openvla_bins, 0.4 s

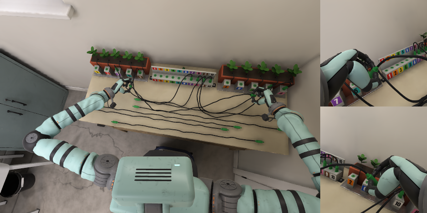R 448 -58 780, -40 -12 91, 15 -99 -7, 4, tips 14 25 91, 15 46 93, 6 38 53. L -154 -111 879, 73 4 68, -22 96 18, 2, tips 14 -28 90, 17 -48 92, 6 -37 53. Base. Camera 940, -10 -27 -96

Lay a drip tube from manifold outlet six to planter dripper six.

136 103 125 160 79 180 0 128 128 128 128 128 128 128 128 128 208 110 117 119 194 96 0 128 128 128 128 128 128 128 128 128 128 128 128
